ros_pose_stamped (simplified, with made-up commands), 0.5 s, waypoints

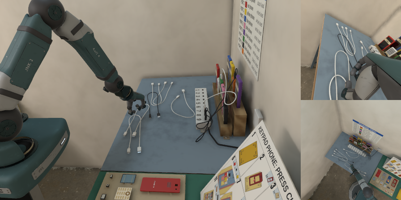R 323 466 33, -7 6 -100, 62 78 0, 9, tips 18 30 107, 18 64 107, 6 44 74. Base. Camera 601 -485 606, -19 87 -46, 98 16 -11
pose: {position: {x: 0.3233, y: 0.4659, z: 0.0331}, orientation: {x: -0.329, y: -0.943, z: -0.016, w: 0.042}}
gripper: {position: 0.0089}
thumb: {thumb_x: 0.0178, thumb_y: 0.0298, thumb_z: 0.1067}
index: {index_x: 0.0179, index_y: 0.0638, index_z: 0.1075}
middle: {middle_x: 0.0062, middle_y: 0.0437, middle_z: 0.0739}
base: {forward: 0.0000, left: 0.0000, turn_left: 0.000}

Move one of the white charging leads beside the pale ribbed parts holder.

pose: {position: {x: 0.3247, y: 0.4782, z: 0.0141}, orientation: {x: -0.328, y: -0.943, z: -0.015, w: 0.041}}
gripper: {position: 0.0050}
thumb: {thumb_x: 0.0178, thumb_y: 0.0318, thumb_z: 0.1057}
index: {index_x: 0.0179, index_y: 0.0622, index_z: 0.1070}
middle: {middle_x: 0.0064, middle_y: 0.0435, middle_z: 0.0739}
base: {forward: 0.0000, left: 0.0000, turn_left: -0.001}
